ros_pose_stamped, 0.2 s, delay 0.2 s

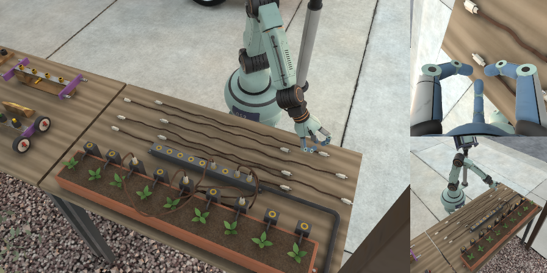R 284 378 896, -3 57 -82, 3 -82 -57, 23, tips 0 -19 133, 16 10 132, -17 10 132. Base. Camera 1166 354 1908, -57 -30 -77, -42 90 -3
pose: {position: {x: 0.2838, y: 0.3784, z: 0.8960}, orientation: {x: -0.954, y: -0.019, z: 0.008, w: 0.300}}
gripper: {position: 0.0227}
thumb: {thumb_x: 0.0000, thumb_y: -0.0192, thumb_z: 0.1328}
index: {index_x: 0.0165, index_y: 0.0098, index_z: 0.1320}
middle: {middle_x: -0.0169, middle_y: 0.0100, middle_z: 0.1322}
base: {forward: 0.0000, left: 0.0000, turn_left: 0.000}

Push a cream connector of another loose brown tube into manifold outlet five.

pose: {position: {x: 0.2842, y: 0.4007, z: 0.8631}, orientation: {x: -0.953, y: -0.032, z: 0.012, w: 0.301}}
thumb: {thumb_x: 0.0000, thumb_y: -0.0190, thumb_z: 0.1326}
index: {index_x: 0.0164, index_y: 0.0098, index_z: 0.1321}
middle: {middle_x: -0.0171, middle_y: 0.0108, middle_z: 0.1322}
base: {forward: 0.0000, left: 0.0001, turn_left: 0.000}
